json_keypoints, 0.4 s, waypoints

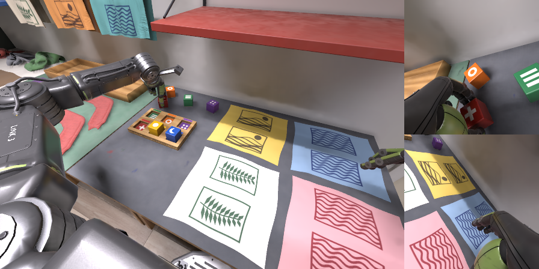R 382 -241 130, -1 0 -100, 91 42 -1, 96, tips 15 -12 123, 21 106 124, 4 106 125, -13 107 122, -28 104 102. L 577 456 30, 1 0 -100, -83 -56 -1, 39, tips 15 -18 124, 24 -73 126, 6 -72 125, -10 -40 66, -22 -39 59. Base. Head 25 45. Camera 95 35 430, 64 30 -71, 42 -91 0
{"right": {"points": [383.1, -240.8, 249.8, 329.8, -265.2, 130.2, 434.9, -216.2, 129.5], "thumb": [14.9, -12.1, 123.1], "index": [21.1, 105.7, 124.2], "middle": [3.9, 106.3, 125.3], "ring": [-12.5, 106.7, 121.6], "little": [-28.2, 104.4, 102.2]}, "left": {"points": [575.4, 455.6, 149.7, 552.2, 439.1, 29.4, 601.2, 472.5, 30.0], "thumb": [15.0, -18.3, 124.5], "index": [23.7, -73.2, 125.6], "middle": [6.1, -72.0, 125.4], "ring": [-10.0, -40.4, 66.1], "little": [-21.6, -38.9, 59.2]}, "base": [0.0, 0.0, 0.000], "head": [0.437, 0.786]}

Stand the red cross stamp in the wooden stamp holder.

{"left": {"points": [575.4, 455.6, 149.6, 559.2, 443.9, 29.4, 594.2, 467.7, 29.9], "thumb": [15.5, -26.1, 123.2], "index": [23.7, -67.2, 125.6], "middle": [6.1, -67.6, 124.3], "ring": [-10.0, -40.4, 65.1], "little": [-21.2, -39.4, 59.0]}, "base": [-0.2, -0.2, 0.000]}
